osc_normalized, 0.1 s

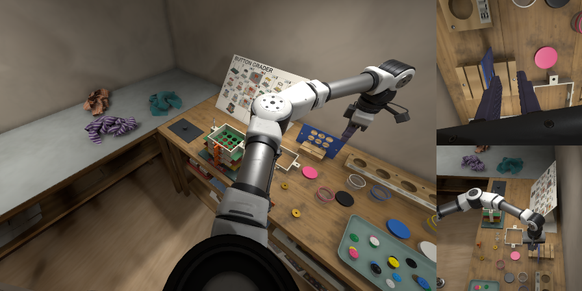R 761 -369 168, -1 0 -100, -89 45 1, 22. Base. Head 10 47. Camera 249 13 593, 67 11 -73, 17 -99 0

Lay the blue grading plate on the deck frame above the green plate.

[0.034, -0.035, -0.034, -0.005, 0.000, -0.038, 0.60, 0.000, 0.000, 0.000, 0.000, 0.000]
